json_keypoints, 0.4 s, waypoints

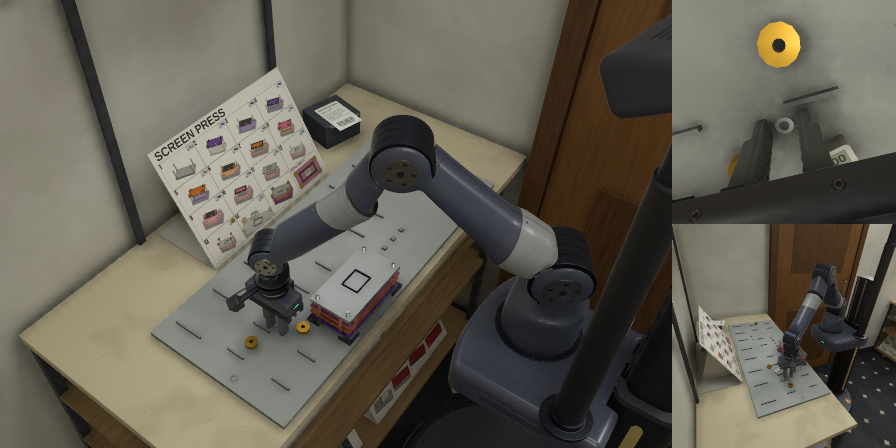R 506 257 24, 0 0 -100, 100 0 0, 24. Base. Camera -94 852 1153, 42 -57 -71, -80 -60 -1
{"arm": {"points": [505.5, 256.9, 144.0, 483.6, 256.9, 24.0, 527.8, 256.8, 24.0]}, "base": [0.0, 0.0, 0.000]}

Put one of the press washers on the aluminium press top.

{"arm": {"points": [505.1, 257.2, 141.3, 488.7, 257.1, 21.3, 522.0, 257.0, 21.4]}, "base": [0.2, -0.1, 0.000]}
